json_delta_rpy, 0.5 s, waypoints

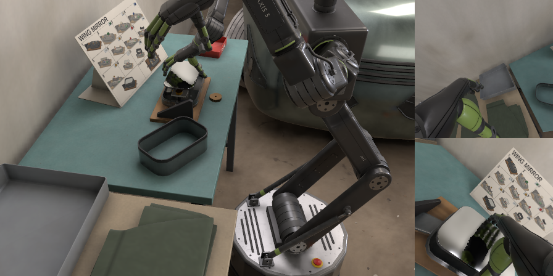R 430 -232 906, -2 1 -100, 97 -23 -2, 96, tips 15 -30 112, 21 123 113, 4 124 114, -13 124 110, -29 120 89. L 459 382 1353, 0 0 -100, -100 0 0, 96, tips 15 12 123, 21 -106 124, 4 -106 125, -13 -107 122, -28 -104 102. Base. Camera 480 1217 1791, -7 -77 -63, -100 9 1

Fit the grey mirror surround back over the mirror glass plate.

{"right": {"position": {"x": 0.8, "y": -0.2, "z": 40.5}, "thumb": {"thumb_x": 0.0, "thumb_y": -1.4, "thumb_z": -1.6}, "index": {"index_x": 0.0, "index_y": 1.7, "index_z": -1.7}, "middle": {"middle_x": 0.0, "middle_y": 1.7, "middle_z": -1.7}, "ring": {"ring_x": 0.0, "ring_y": 1.8, "ring_z": -1.7}, "little": {"little_x": 0.0, "little_y": 1.0, "little_z": -1.9}}, "left": {"position": {"x": -0.1, "y": -0.1, "z": 0.1}}}
